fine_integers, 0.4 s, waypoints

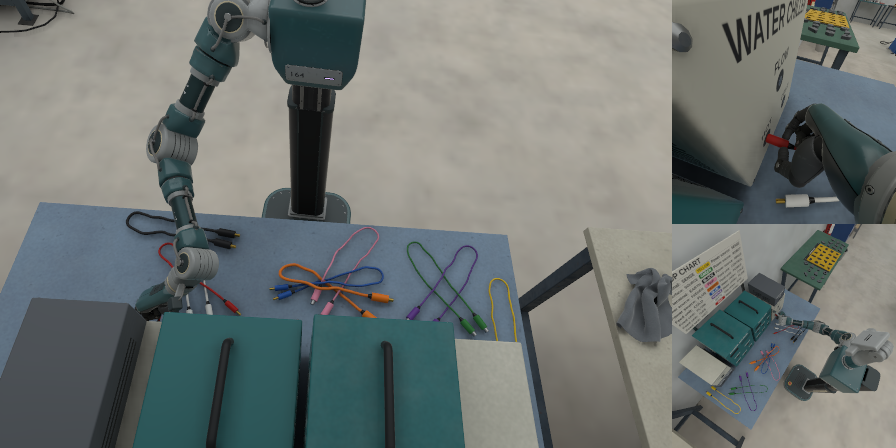R 663 -284 46, 48 2 -88, 4 -100 0, 4, tips 16 33 106, 18 60 109, 6 46 62, -10 43 55, -22 42 51. Base. Camera 917 81 1108, -49 3 -87, -9 99 8
66264,-28411,4623,-30330,-603,-7712,447,1598,3333,10627,1845,5997,10924,643,4563,6212,-1011,4310,5534,-2233,4241,5052,0,0,0

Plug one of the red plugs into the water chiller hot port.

66217,-28419,4534,-30342,-613,-7699,1672,1600,2472,10605,1699,6855,10804,643,4347,6885,-1009,4095,5947,-2237,4127,5361,-35,2,-10
